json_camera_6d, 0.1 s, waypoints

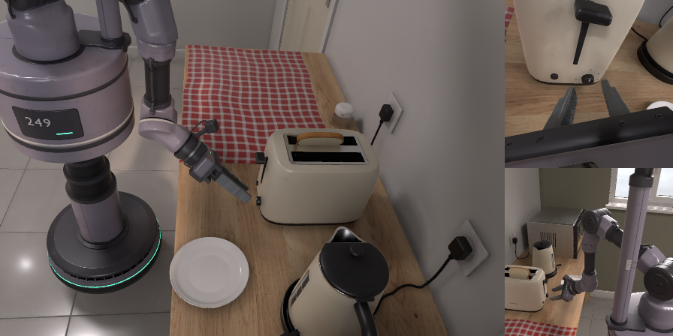R -22 61 936, 72 61 33, 15 33 -93, 42. Camera 764, 12 -70 -71
{"arm": {"position": [-0.022, 0.061, 0.936], "rotation": [0.682, -0.717, -0.147, 0.148, 0.332, -0.932], "gripper": 0.042}}

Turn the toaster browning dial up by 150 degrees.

{"arm": {"position": [-0.004, 0.076, 0.944], "rotation": [0.682, -0.716, -0.148, 0.147, 0.332, -0.932], "gripper": 0.042}}
